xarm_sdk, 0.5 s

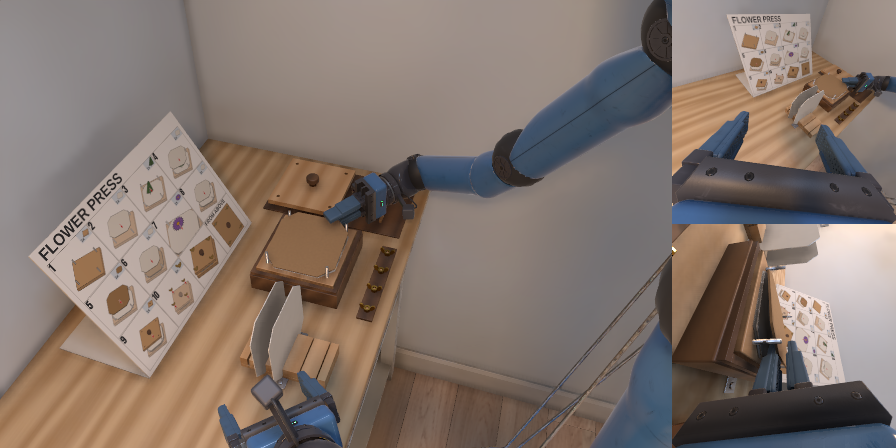R 564 -319 883, 64 76 -12, 0 15 99, 13. L 472 206 1073, 61 -61 -50, -71 -71 0, 94. Base. Camera 265 556 1757, 23 -68 -69, -95 -31 0
right.set_servo_cartesian([564.1, -318.8, 883.3, 97.0, 5.6, 140.9])
right.set_gripper_position(116)
left.set_servo_cartesian([471.7, 205.5, 1072.9, 179.6, -59.9, -44.8])
left.set_gripper_position(850)
base.move(0.0, 0.0, 0.0)

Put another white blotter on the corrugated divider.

right.set_servo_cartesian([556.9, -338.8, 888.5, 100.0, 7.9, 141.3])
right.set_gripper_position(115)
base.move(0.0, -0.1, 0.0)
